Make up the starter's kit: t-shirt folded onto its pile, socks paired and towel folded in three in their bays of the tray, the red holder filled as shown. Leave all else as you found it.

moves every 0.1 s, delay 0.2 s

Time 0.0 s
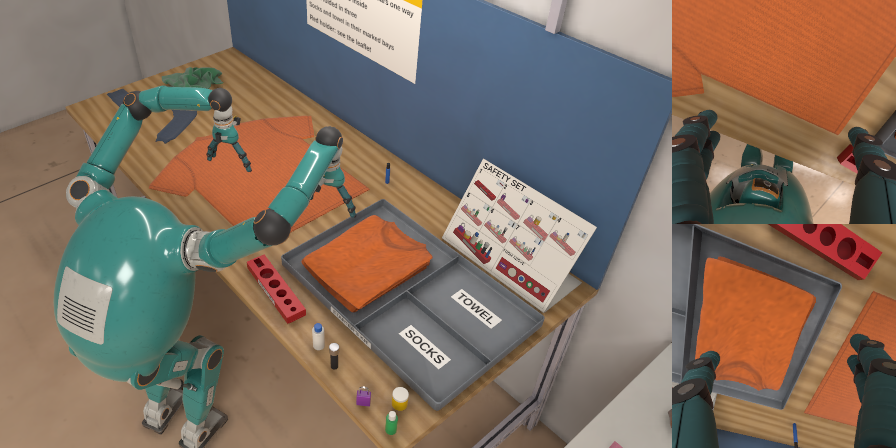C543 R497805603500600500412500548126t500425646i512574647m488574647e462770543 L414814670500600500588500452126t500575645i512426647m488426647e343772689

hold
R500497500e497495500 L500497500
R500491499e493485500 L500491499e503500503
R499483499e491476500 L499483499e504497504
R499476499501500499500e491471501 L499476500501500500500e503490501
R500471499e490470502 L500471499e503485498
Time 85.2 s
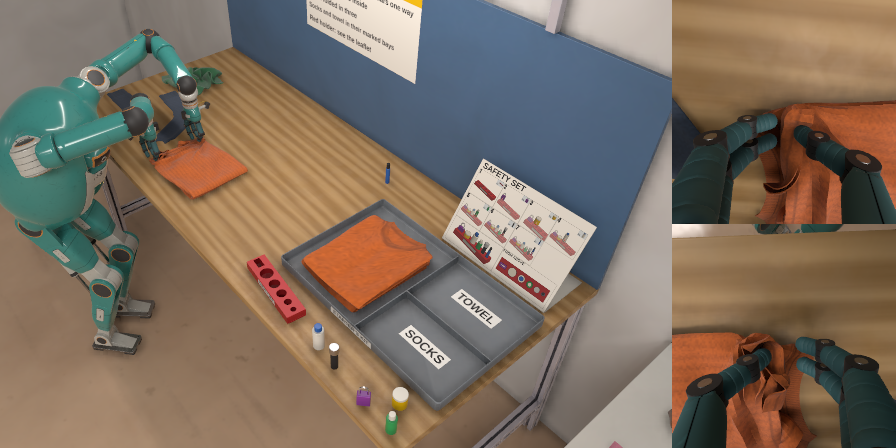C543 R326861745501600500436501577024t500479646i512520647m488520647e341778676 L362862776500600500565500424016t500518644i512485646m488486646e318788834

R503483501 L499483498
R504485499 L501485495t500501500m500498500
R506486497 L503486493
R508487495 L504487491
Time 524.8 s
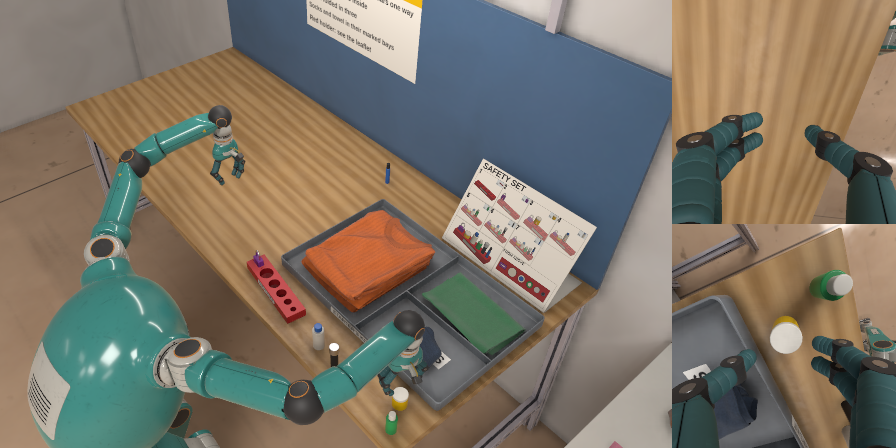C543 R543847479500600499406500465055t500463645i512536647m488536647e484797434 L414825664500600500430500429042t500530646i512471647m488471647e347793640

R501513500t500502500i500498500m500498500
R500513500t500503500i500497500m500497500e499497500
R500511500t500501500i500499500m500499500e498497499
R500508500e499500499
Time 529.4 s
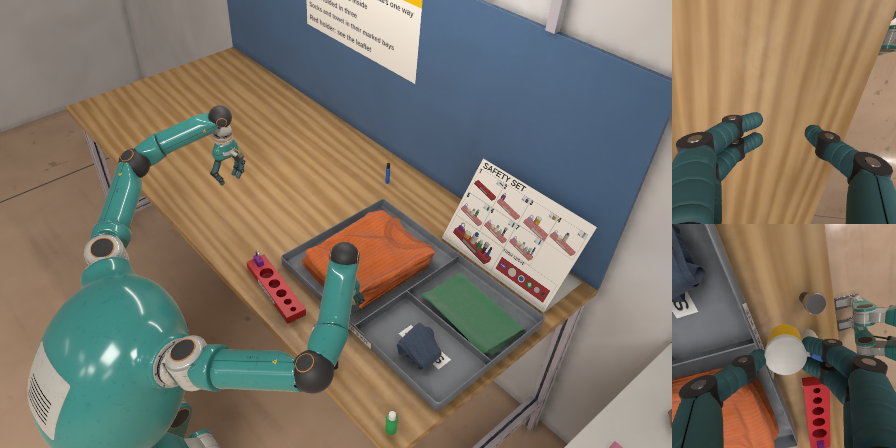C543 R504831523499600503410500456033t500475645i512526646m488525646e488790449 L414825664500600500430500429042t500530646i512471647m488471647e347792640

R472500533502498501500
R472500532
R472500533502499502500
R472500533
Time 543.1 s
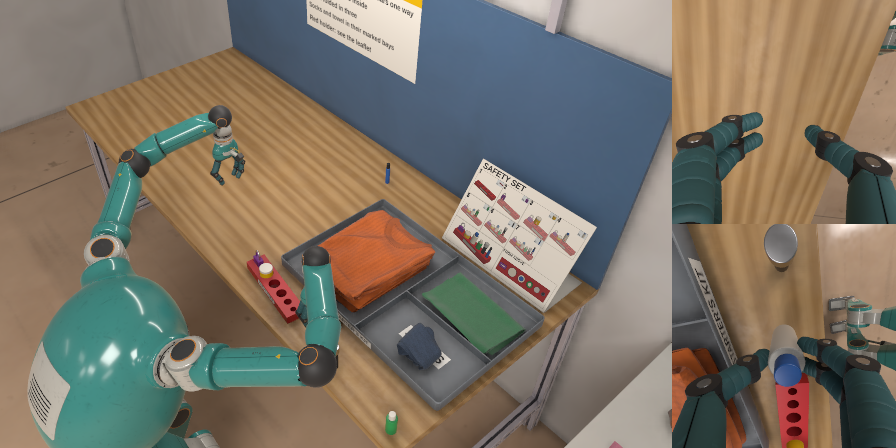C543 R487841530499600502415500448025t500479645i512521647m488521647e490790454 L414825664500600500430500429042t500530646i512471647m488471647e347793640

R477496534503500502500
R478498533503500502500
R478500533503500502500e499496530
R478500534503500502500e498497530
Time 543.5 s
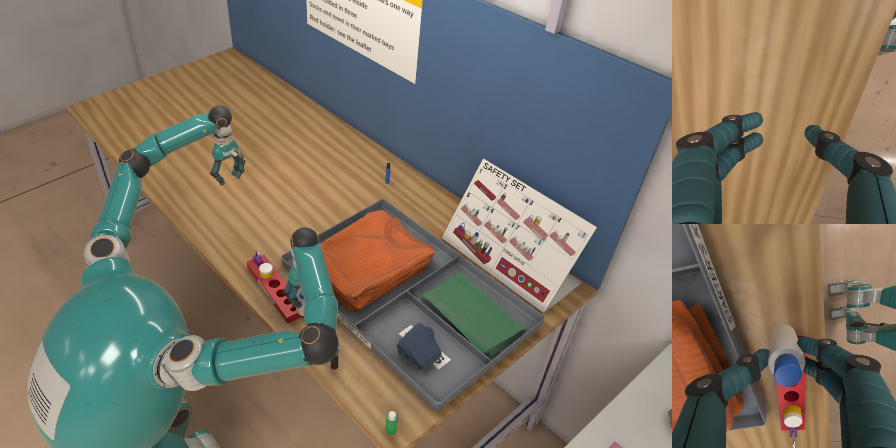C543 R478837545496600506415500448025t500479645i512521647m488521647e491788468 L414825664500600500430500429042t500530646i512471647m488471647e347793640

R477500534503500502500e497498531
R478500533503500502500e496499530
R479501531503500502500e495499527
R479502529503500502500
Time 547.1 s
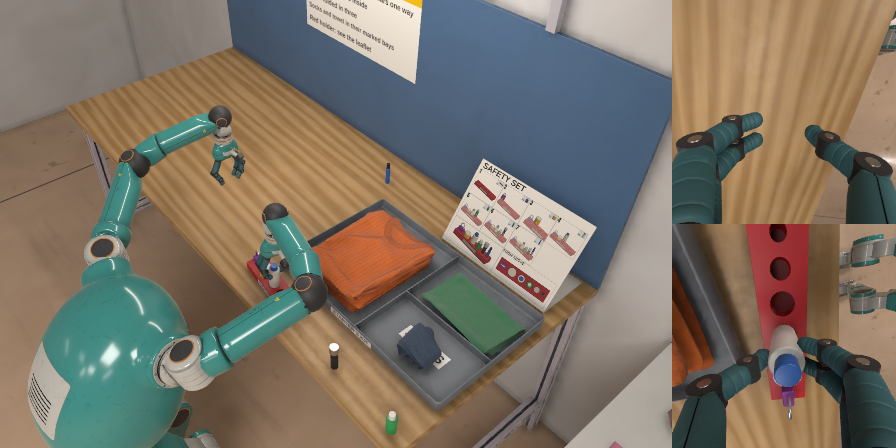C543 R455847578494600504415497448025t500479645i512521647m488521647e485790505 L414825664500600500430500429042t500530646i512471647m488471647e347793640

R499503502497500498500
R499503501498500499500
R500504501
R500504500
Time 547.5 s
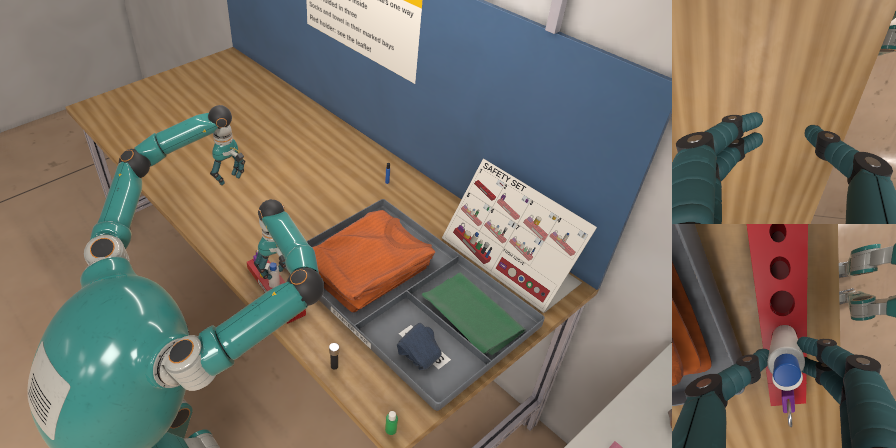C543 R455848579498600499415498448024t500479645i512521646m488520646e482789509 L414825664500600500430500429042t500530646i512471647m488471647e347793640

R500503500
hold
hold
hold
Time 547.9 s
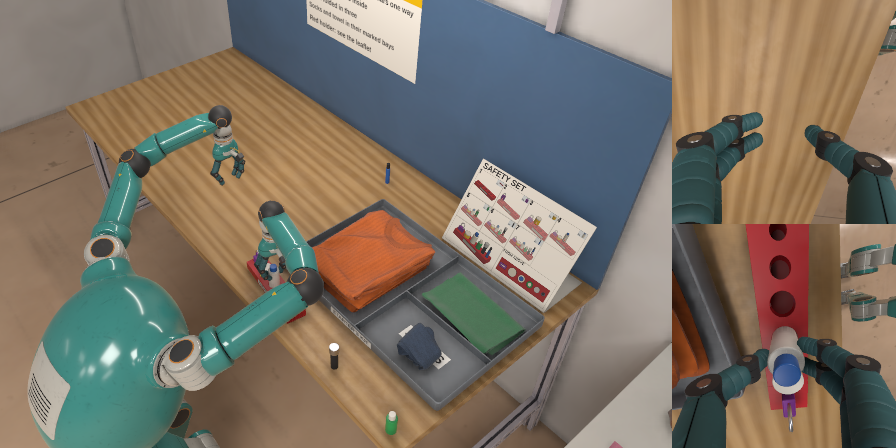C543 R455849579498600499415498448024t500479645i512521646m488520646e482790510 L414825664500600500430500429042t500530646i512471647m488471647e347793640

R500502500
R500504500
R499504500
R499504500
R500504500
R500503500
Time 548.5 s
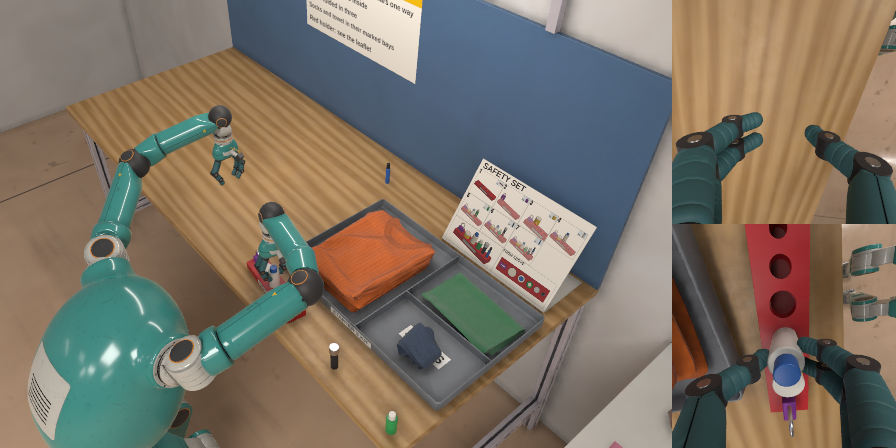C543 R455850579498600499415498448024t500479645i512521646m488520646e482791510 L414825664500600500430500429042t500530646i512471647m488471647e347793640

R500502500
R500502500
hold
hold
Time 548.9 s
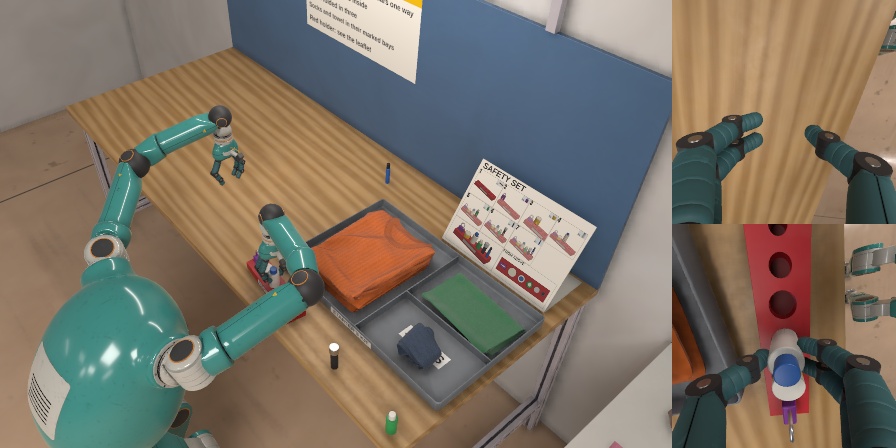C543 R455852579498600499415498448024t500479645i512521646m488520646e483791510 L414825664500600500430500429042t500530646i512471647m488471647e347793640

Rt500509497i500492498m500492498
Rt500499500i500499500m500499500
R500501500t500498500i500501500m500501500
Rt500498500i500503500m500503500
Rt500498500
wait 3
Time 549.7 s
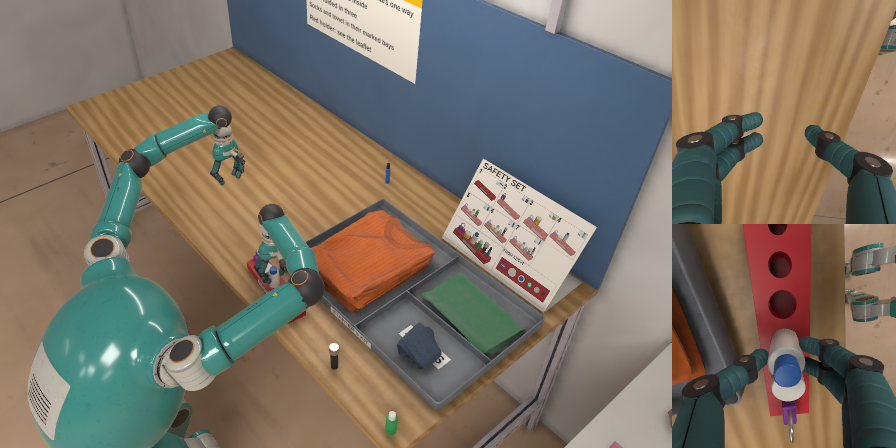C543 R455852579498600499415498448030t500476645i512524647m488523646e483791510 L414825664500600500430500429042t500530646i512471647m488471647e347793640

Rt500497500i500503500m500503500
R500499500m500504500
Rt500497500i500503500
hold
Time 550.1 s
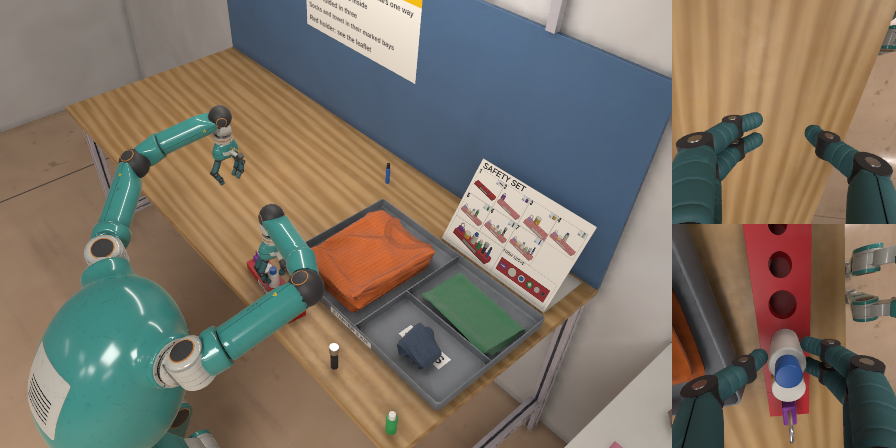C543 R455852579498600499415498448033t500475645i512525647m488524646e483791510 L414825664500600500430500429042t500530646i512471647m488471647e347793640

R500495500t500498500i500502500m500502500
R500486499500500499500t500498500m500501500
R502479498501500499500t500497500i500502500m500502500
R504475495501500499500i500502500
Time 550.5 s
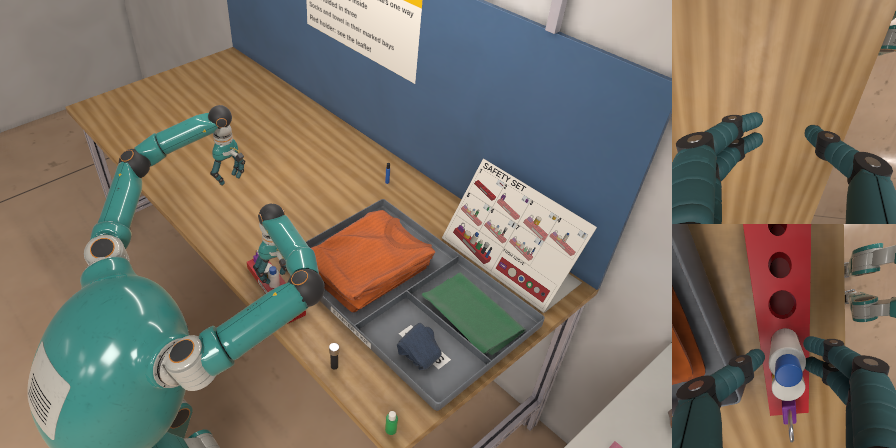C543 R455851579498600499415497448039t500472645i512528647m488528646e483791510 L414825664500600500430500429042t500530646i512471647m488471647e347793640

R509477486t500498500i500502500m500502500
R517480474500500499500e508487472
R523486465
R525491462
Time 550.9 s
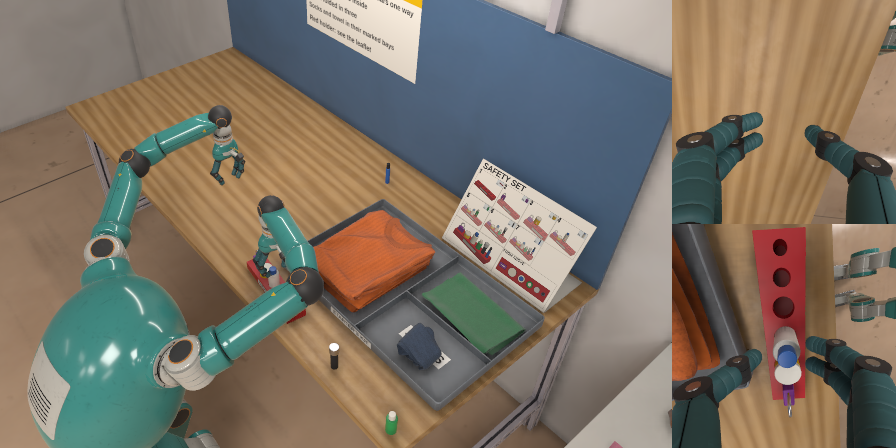C543 R457841576499600500415499448044t500469645i512530647m488530647e483786506 L414825664500600500430500429042t500530646i512471647m488471647e347793640

R524496463
R524498465
R523500465
R523500465
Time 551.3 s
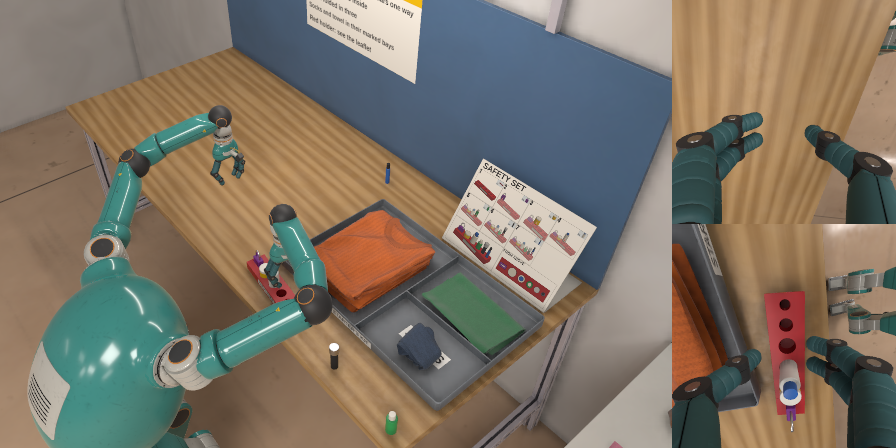C543 R467837560500600500415500448045t500468645i512530647m488530647e488784489 L414825664500600500430500429042t500530646i512471647m488471647e347792640

R524499466
R524500466e500502463
R524500466e498502463
R524499466e497504464
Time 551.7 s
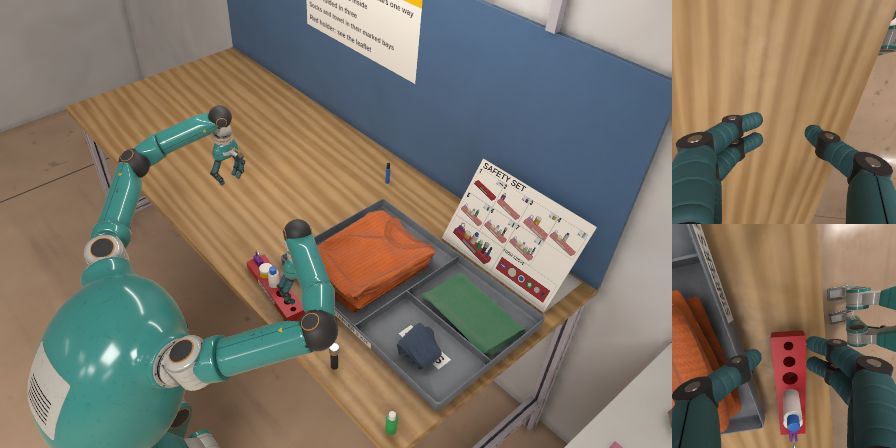C543 R477837545500600500415500448045t500468645i512530647m488530647e491786472 L414825664500600500430500429042t500530646i512471647m488471647e347792640

R524500465e496506465
R524500465e494505466
R524500466500499499500e492504468
R524500466
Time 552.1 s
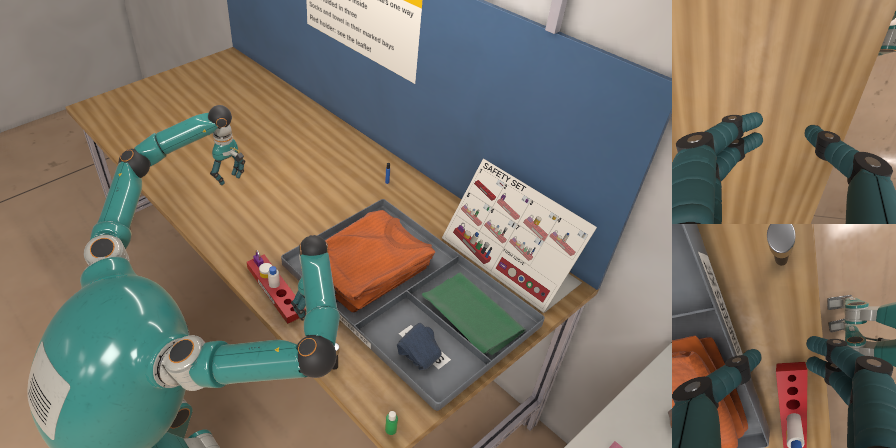C543 R488837529499600500415499448045t500468645i512530647m488530647e489788455 L414825664500600500430500429042t500530646i512471647m488471647e347793640

R525499465
R525499465
R524500465
R524500466
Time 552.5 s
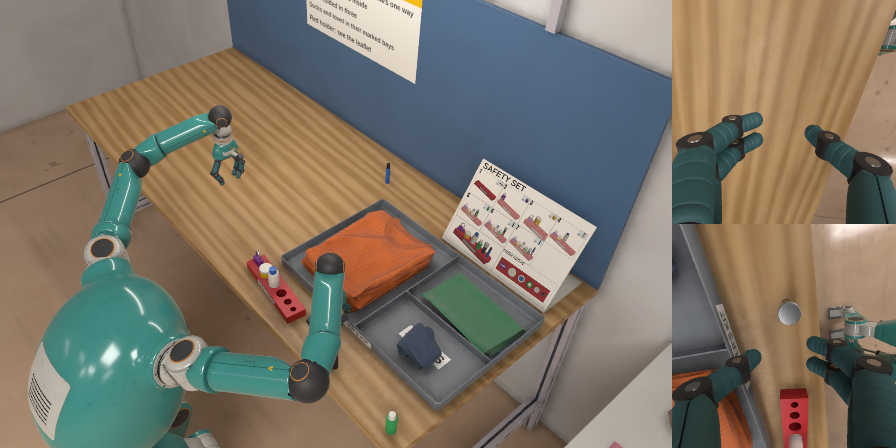C543 R499836514500600500415500447045t500468645i512530647m488530647e485790441 L414825664500600500430500429042t500530646i512471647m488471647e347793640

R525500466
R524500466
R524501465
R524501466500500499500
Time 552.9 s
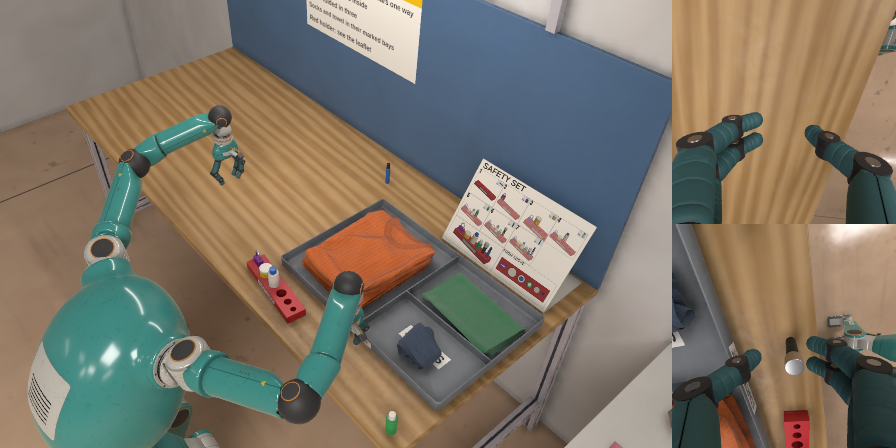C543 R511836497499600500415499447045t500468645i512530647m488530647e480793429 L414825664500600500430500429042t500530646i512471647m488471647e347793640

R524502466
R524503466
R524506466
R524508466
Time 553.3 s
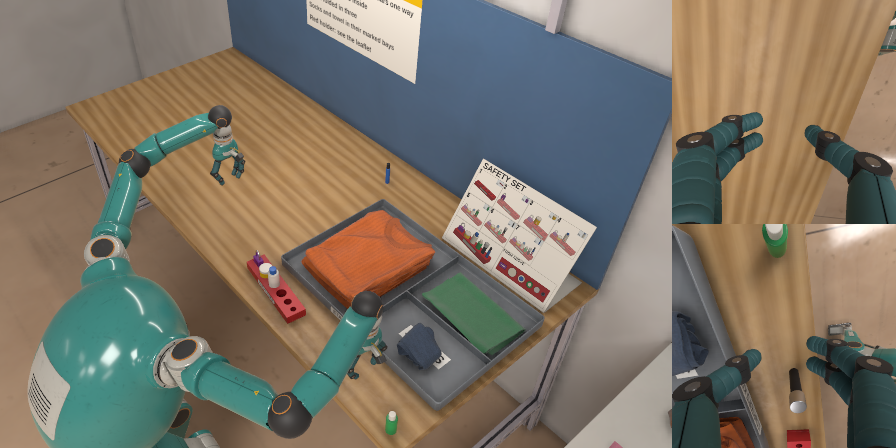C543 R520837483499600500415500447045t500468645i512530647m488530647e477794424 L414825664500600500430500429042t500530646i512471647m488471647e347793640

R523508467
R521508470499501499500
R517507475
R512505482
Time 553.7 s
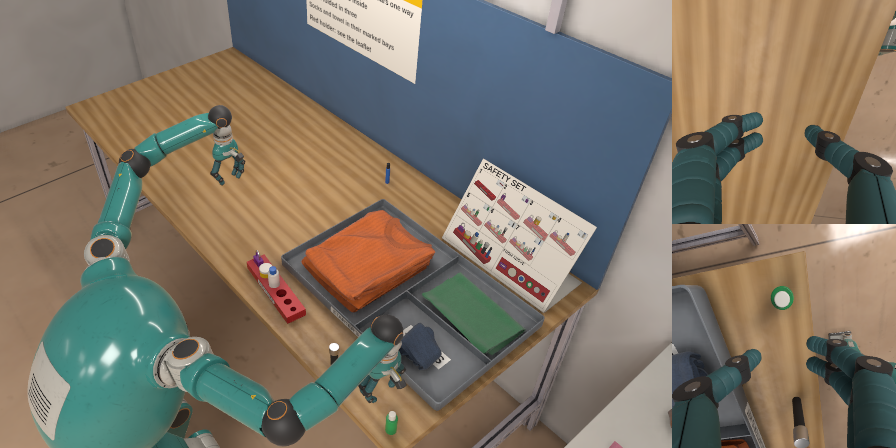C543 R530840468499600500415499447045t500468645i512530647m488530647e474795421 L414825664500600500430500429042t500530646i512471647m488471647e347793640

R508503490
R503501496
hold
hold
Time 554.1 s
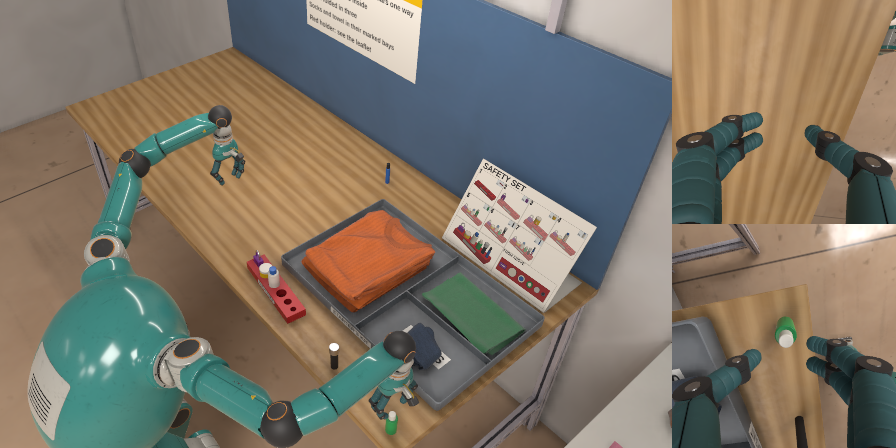C543 R536843460499600500415499448045t500468645i512530647m488530647e474795421 L414825664500600500430500429042t500530646i512471647m488471647e347793640

hold
R500503500
R500507500
R500512499
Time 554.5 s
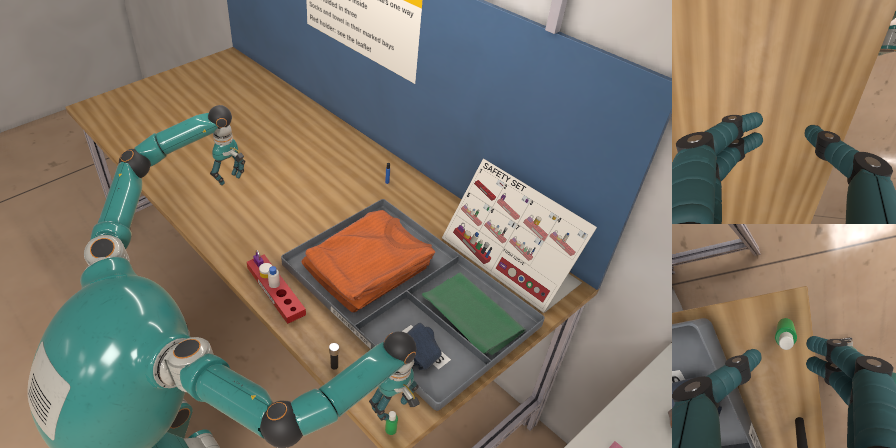C543 R536843460500600500415500448045t500468645i512530647m488530647e474795421 L414825664500600500430500429042t500530646i512471647m488471647e347793640

R500515499t500501500i500499500m500499500
R500516499
R499517499t500500501m500499500
R500516500t500504499i500497499m500497499
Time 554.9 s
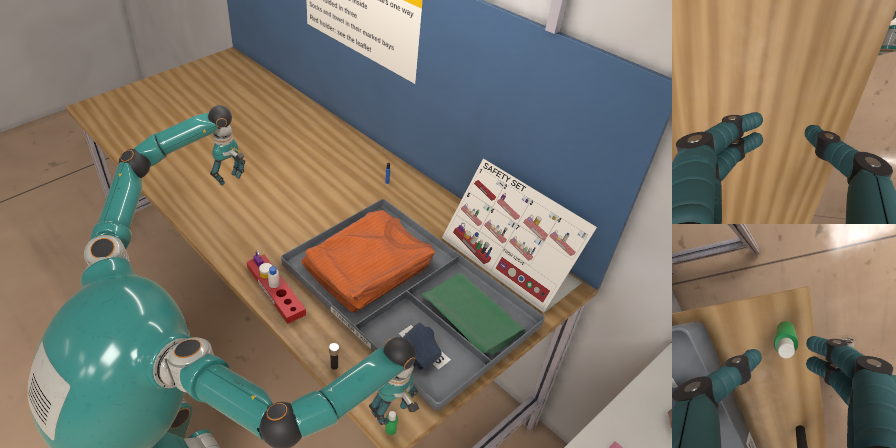C543 R536848460500600500415499448045t500469645i512530647m488530647e473795420 L414825664500600500430500429042t500530646i512471647m488471647e347793640

R500514500t500502500i500498500m500498500
R500511500t500504499i500497500m500497500
R500507500t500501500i500499500m500499500
R500504500
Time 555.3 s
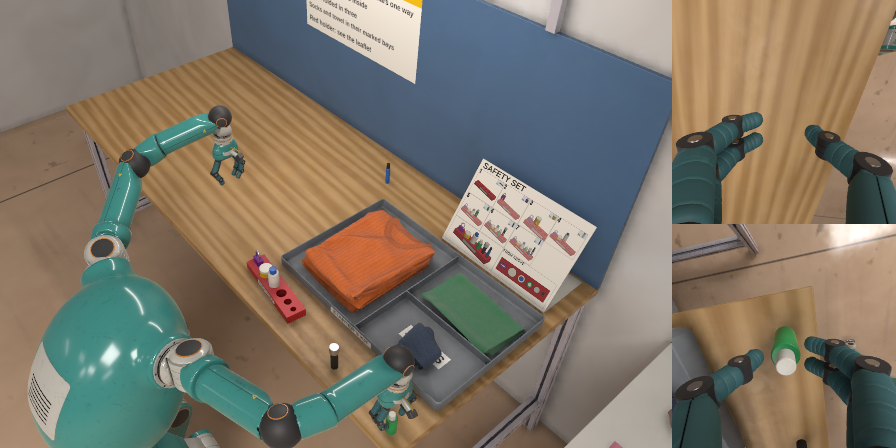C543 R536855460500600499415499448040t500471645i512528646m488528646e473796420 L414825664500600500430500429042t500530646i512471647m488471647e347793640

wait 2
Rt500502500i500498500m500498500
Rt500503500
Rt500502500
Rt500504500i500497500m500497500
Rt500502500
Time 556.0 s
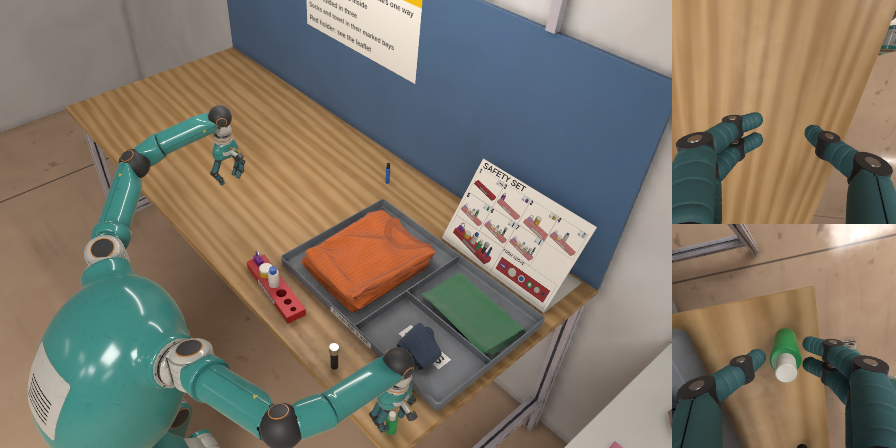C543 R536856460500600500415499448035t500474645i512526646m488526646e473796420 L414825664500600500430500429042t500530646i512471647m488471647e347793640

Rt500504500i500496500m500496500
Rt500504500i500496500m500496500
Ri500496500
Rt500504500i500496500m500496500
Rt500499500i500499500
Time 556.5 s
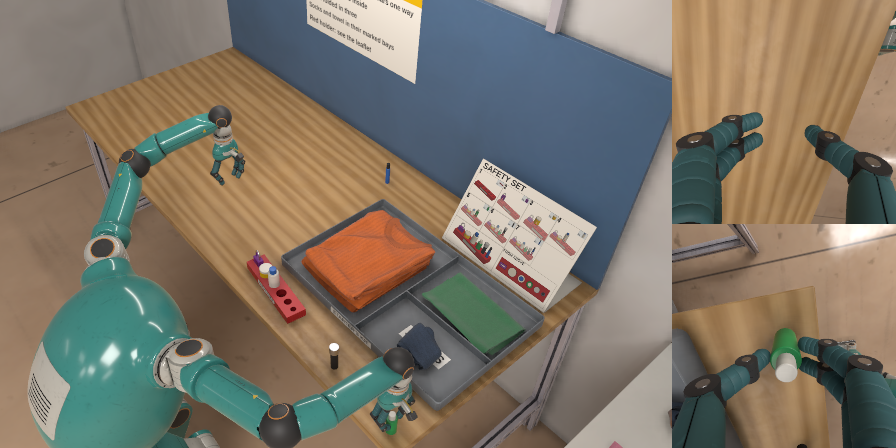C543 R536856460500600500415500448026t500479645i512521646m488521646e473796420 L414825664500600500430500429042t500530646i512471647m488471647e347793640

Rt500499500m500501500
Rt500507498i500494499m500496499
Rt500516494i500489496m500491497
Rt500520492i500486495m500486495
Ri500486495
Ri500485495m500486495
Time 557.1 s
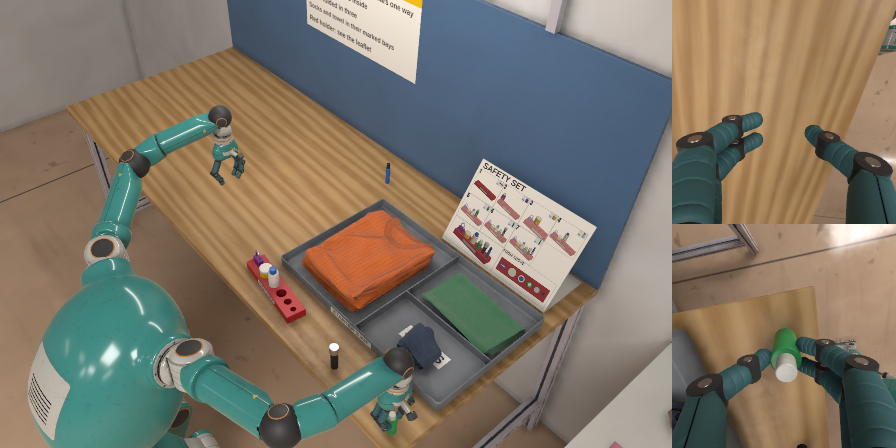C543 R536856460500600500415500448022t500481645i512520647m488519646e473796420 L414825664500600500430500429042t500530646i512471647m488471647e347793640

hold
hold
R500491501
R500480502
R499472504
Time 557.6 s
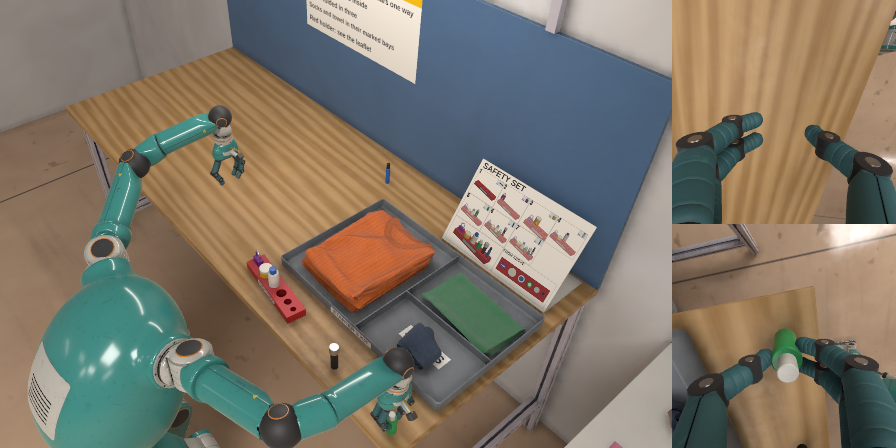C543 R536856460500600499415499448020t500482644i512519646m488519646e473796420 L414825664500600500430500429042t500530646i512471647m488471647e347793640

R498468507
R493466514
R488468522
R482471530
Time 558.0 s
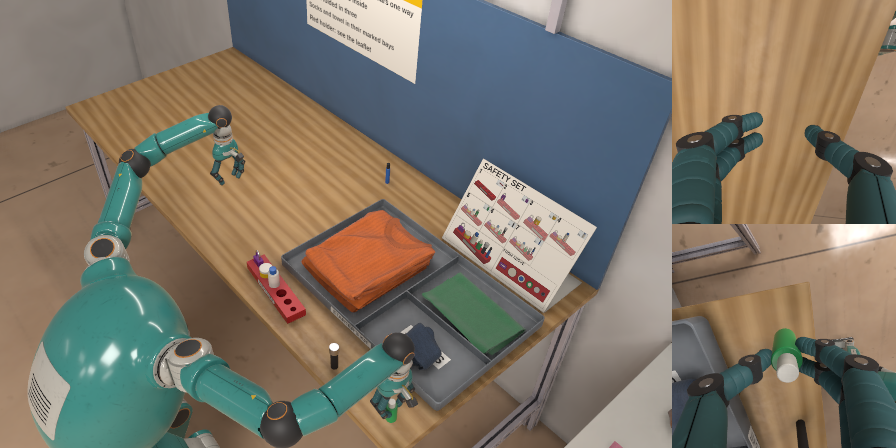C543 R534841463500600500415500448020t500482644i512519646m488519646e474795421 L414825664500600500430500429042t500530646i512471647m488471647e347793640

R478475535
R477482537501499501500
R477490536
R476495534501500501500
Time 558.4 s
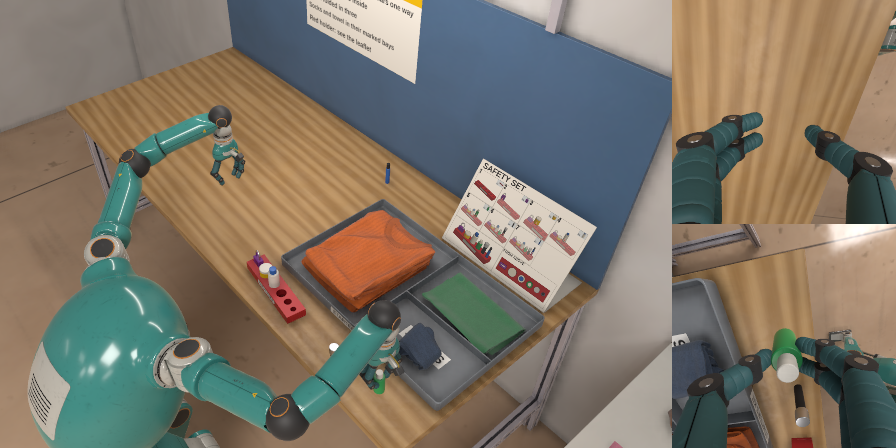C543 R527831476500600500415500448020t500482644i512519646m488519646e476794424 L414825664500600500430500429042t500530646i512471647m488471647e347793640

R476498534
R476499534502500502500
R475499535
R475499536502500501500e508495516
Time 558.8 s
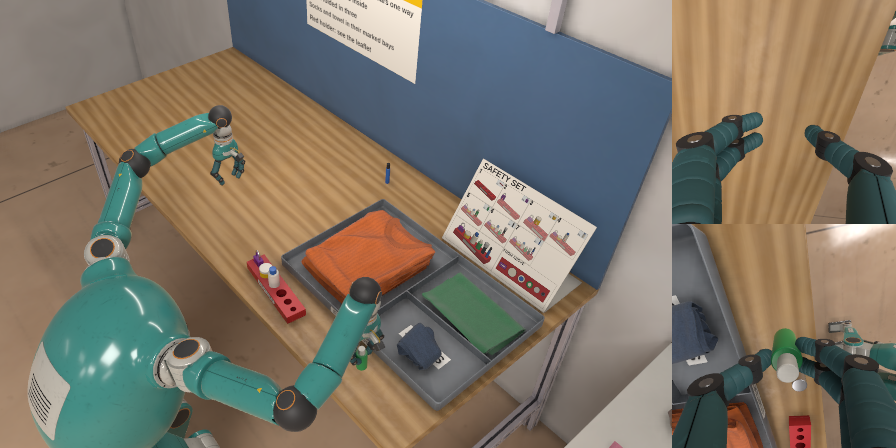C543 R516829491500600501415500448020t500482644i512519646m488519646e479794429 L414825664500600500430500429042t500530646i512471647m488471647e347793640

R475500536502500501500
R474499536
R474500536501500502500
R475499536502500502500
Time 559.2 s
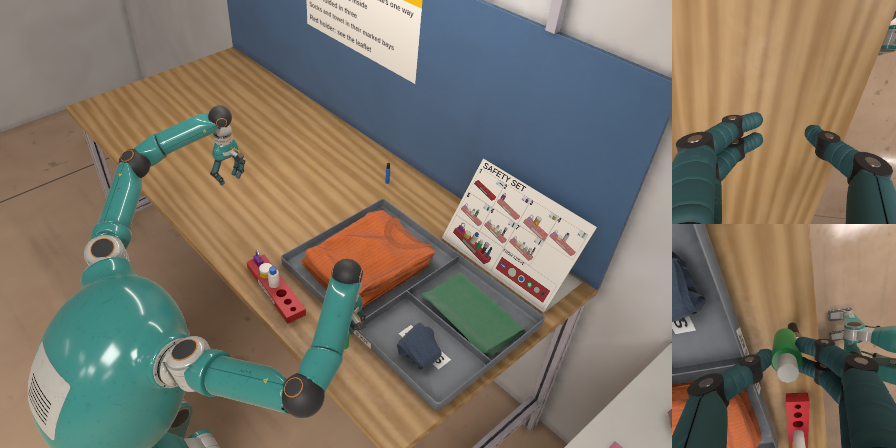C543 R505829507498600503415500448020t500482644i512519646m488519646e483792436 L414825664500600500430500429042t500530646i512471647m488471647e347793640

R475500536502500502500
R474500535502500502500
R475500535502500502500e506494527
R475502535502500502500
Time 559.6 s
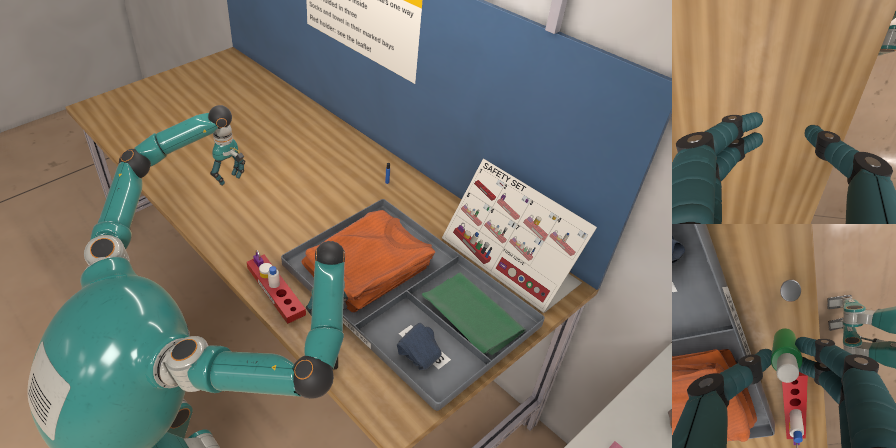C543 R494829523496600505415500448020t500482644i512519646m488519646e488792447 L414825664500600500430500429042t500530646i512471647m488471647e347793640

R475504535503500502500
R475507536503500502500
R475509536503500503500
R475511535503500503500
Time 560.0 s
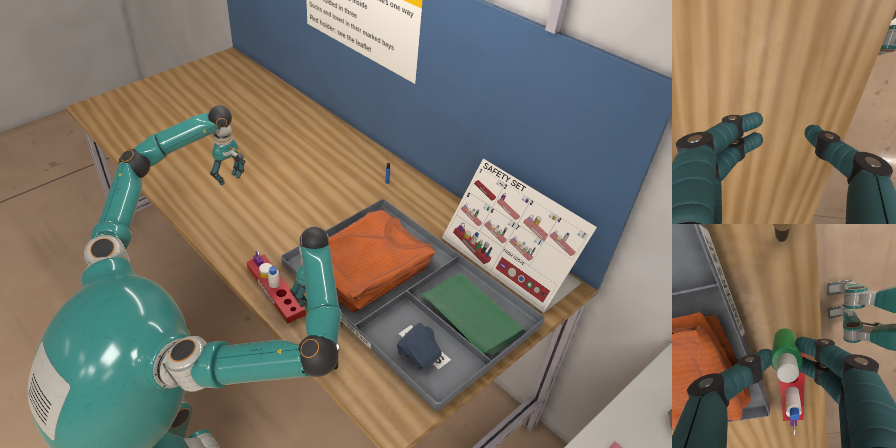C543 R483830539494599509415499448020t500482644i512519646m488519646e491790459 L414825664500600500430500429042t500530646i512471647m488471647e347793640

R476512533503500502500
R477513532503500502500
R478515531503500503500e500504526
R480517527e499504524
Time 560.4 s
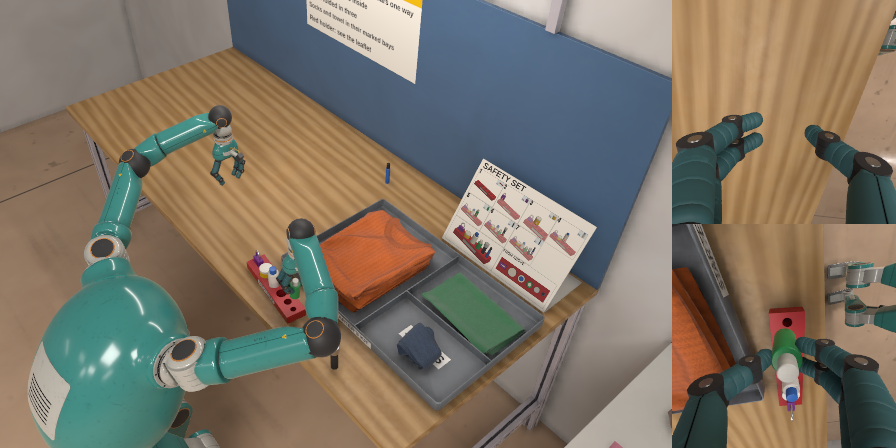C543 R472835554491599512415498447020t500482644i512519646m488519646e492791473 L414825664500600500430500429042t500530646i512471647m488471647e347793640

R483518522e499505521
R488517516501500500500
R492513510
R496510506
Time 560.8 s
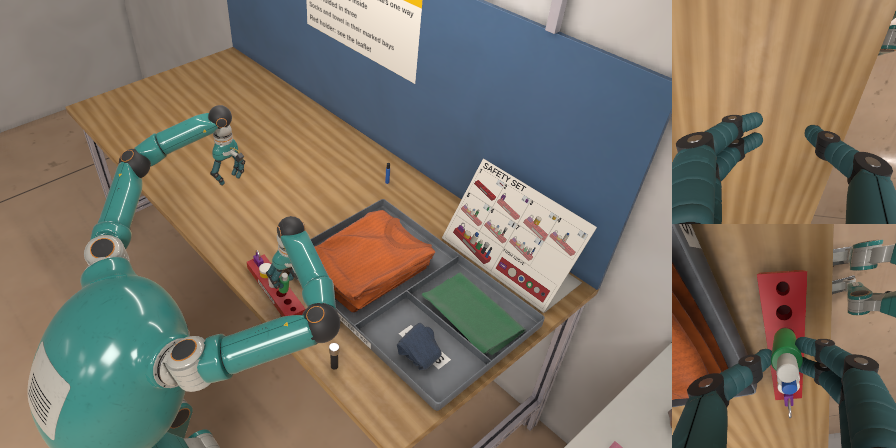C543 R464843566488598514415498447020t500482644i512519646m488519646e492794485 L414825664500600500430500429042t500530646i512471647m488471647e347793640

R498507503
R500505501
R500504500
R500503500
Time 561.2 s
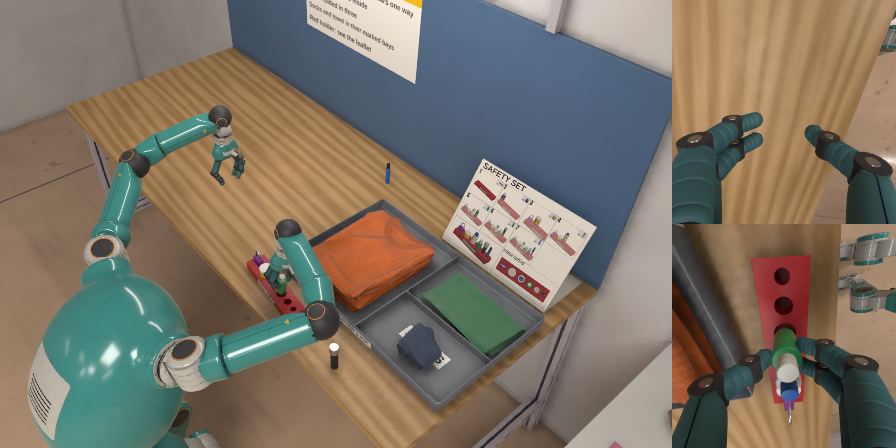C543 R462847568488598515415498447020t500482644i512519646m488519646e492796488 L414825664500600500430500429042t500530646i512471647m488471647e347793640

hold
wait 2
R500501499
R500502499
R500502499
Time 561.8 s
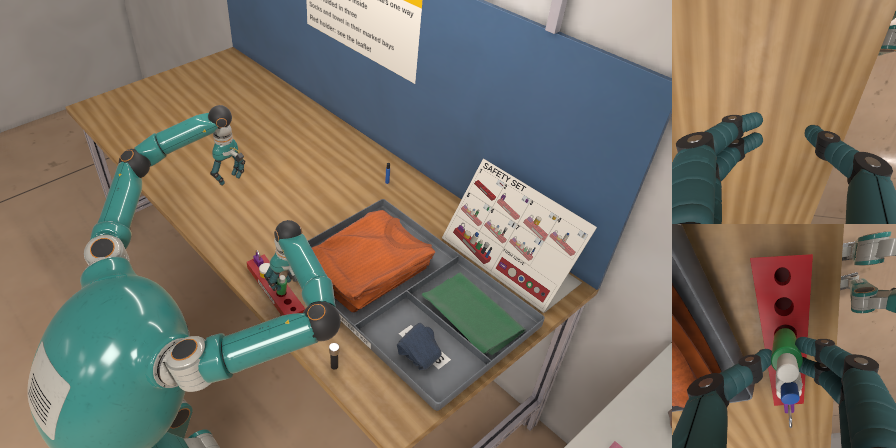C543 R462848568488598515415498447020t500482644i512519646m488519646e492796488 L414825664500600500430500429042t500530646i512471647m488471647e347793640

R500502499501500501500
R500502499
hold
R500501500499500499500
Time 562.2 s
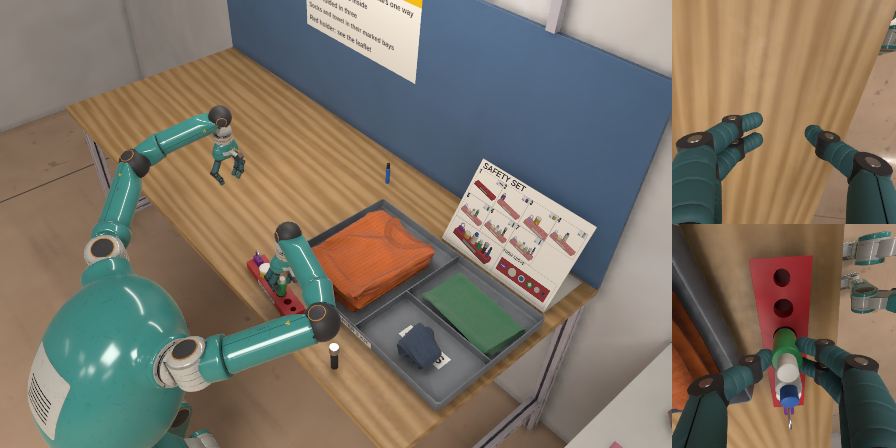C543 R462849568488598516415498447020t500482644i512519646m488519646e493797487 L414825664500600500430500429042t500530646i512471647m488471647e347793640

R500501500498500499500
R500500501497500498500
R499500502496500497500
R498500503495500497500
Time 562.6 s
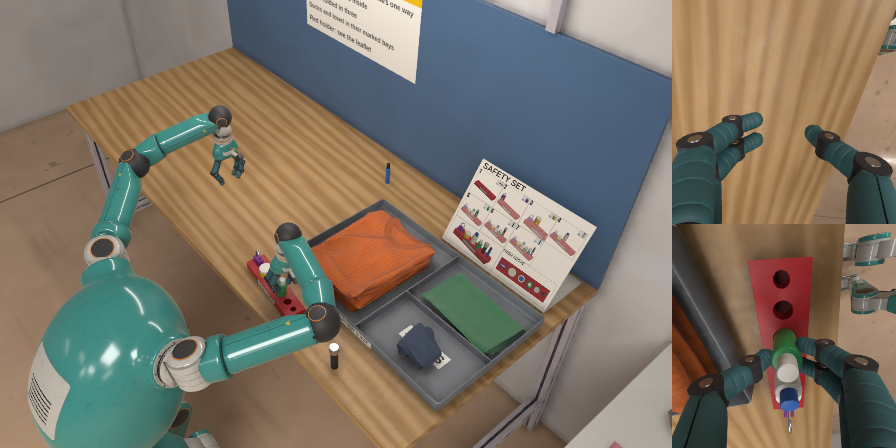C543 R462849567488598514415498447020t500482644i512519646m488519646e492797488 L414825664500600500430500429042t500530646i512471647m488471647e347793640

R498501503495500497500t500516494i500484494
R498501502495500497500
R499501502495500497500
R499501503496500497500
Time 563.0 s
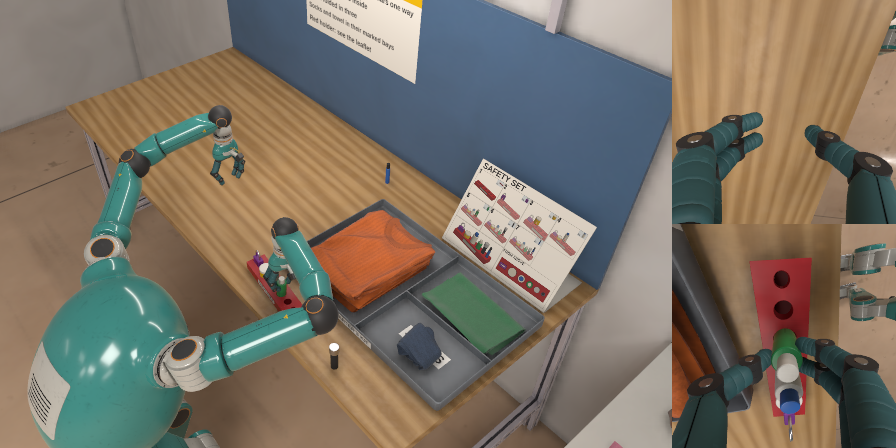C543 R462849568493599508415498447020t500482645i512519646m488519646e491796493 L414825664500600500430500429042t500530646i512471647m488471647e347793640

R498502502496500497500
R499503502497500498500
R499503501498500499500
hold
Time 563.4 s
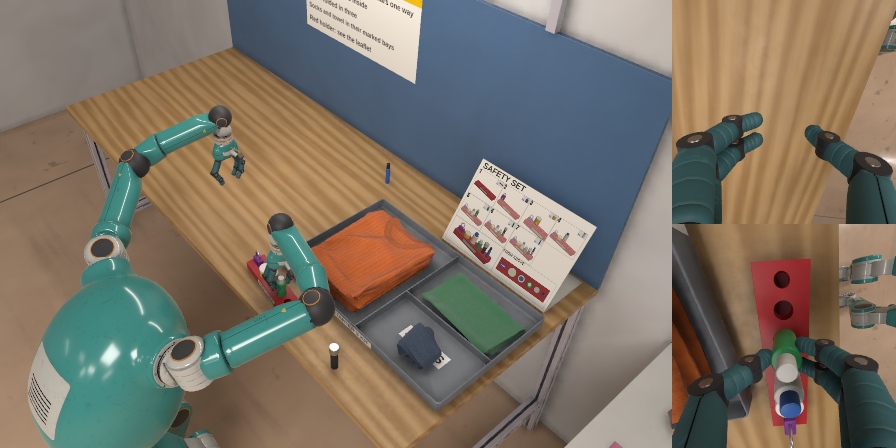C543 R461850569497600501415498448020t500481645i512519646m488519646e489795498 L414825664500600500430500429042t500530646i512471647m488471647e347793640

hold
hold
R500501501500500499500
R500503501
R500504500501500499500
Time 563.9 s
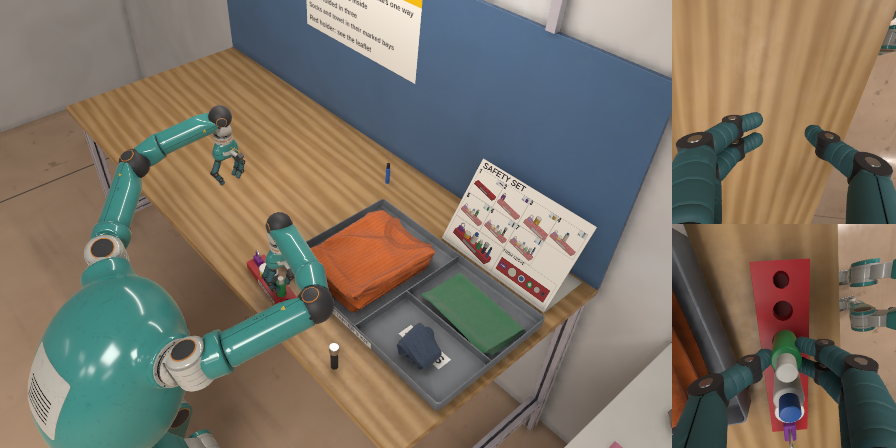C543 R461851569498600499415498448020t500481645i512519646m488519646e489795500 L414825664500600500430500429042t500530646i512471647m488471647e347793640

R500504500
R500504500500500500500
R500504500
R500504500
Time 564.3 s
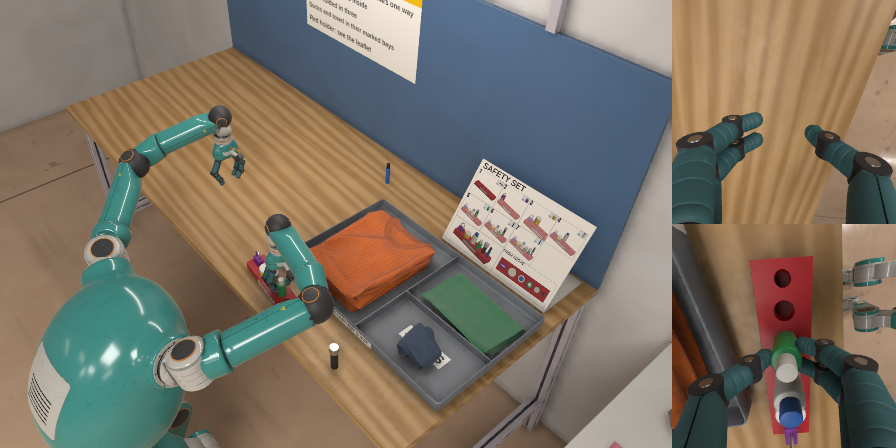C543 R461853570499600500415499448020t500481645i512519646m488519646e489795500 L414825664500600500430500429042t500530646i512471647m488471647e347793640

R500504500
R500503500
R500503500
hold
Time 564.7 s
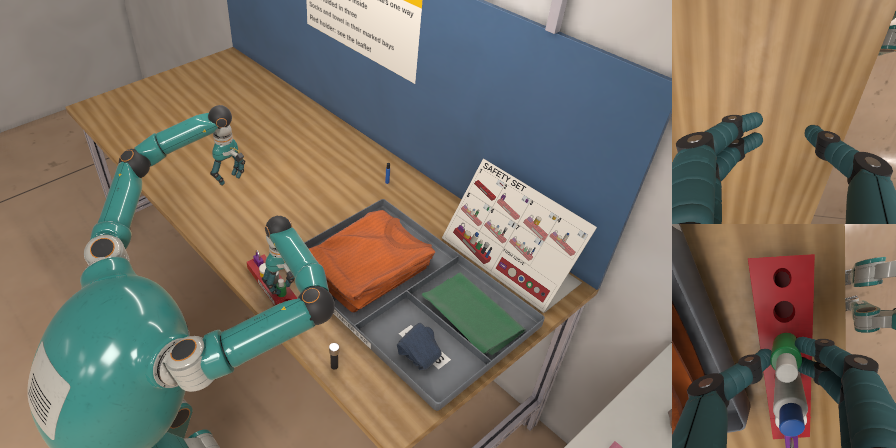C543 R461854570499600500415499448020t500481645i512519646m488519646e489796500 L414825664500600500430500429042t500530646i512471647m488471647e347793640

R500502500
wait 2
Rt500509497i500492497m500493498
Rt500501500i500499500m500499500
Rt500498500i500501500m500501500
Rt500497500i500503500m500503500
hold
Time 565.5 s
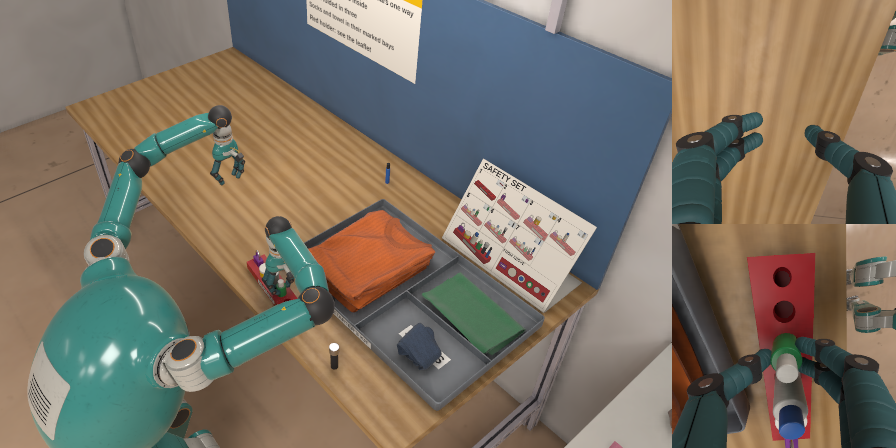C543 R461855570499600500415499448022t500480645i512520646m488519646e489796500 L414825664500600500430500429042t500530646i512471647m488471647e347793640

hold
R500500500
hold
Rt500496500i500504500m500503500
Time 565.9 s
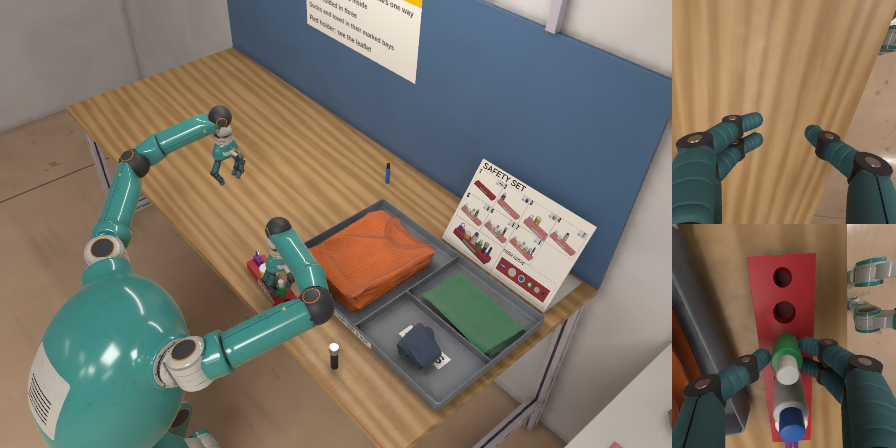C543 R461855570499600500415499448027t500478645i512522646m488522646e489797500 L414825664500600500430500429042t500530646i512471647m488471647e347793640

R500499500m500504500
Rt500496500
hold
R500495500t500497500i500502500m500502500
R501485500
R502478498t500497500i500503500m500503500
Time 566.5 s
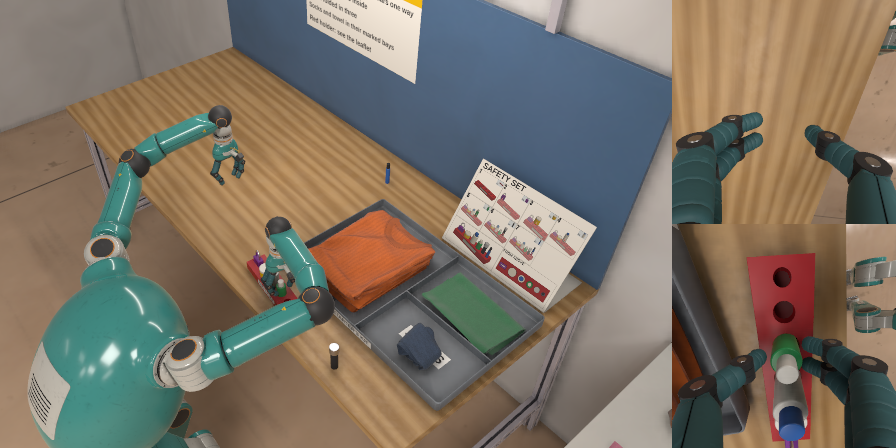C543 R461855570499600500415499448035t500474645i512526646m488526646e489796500 L414825664500600500430500429042t500530646i512471647m488471647e347793640

R504475494i500502500
R510477485t500498500i500502500
R517480472m500501500
R523485463i500501500m500501500e507491459
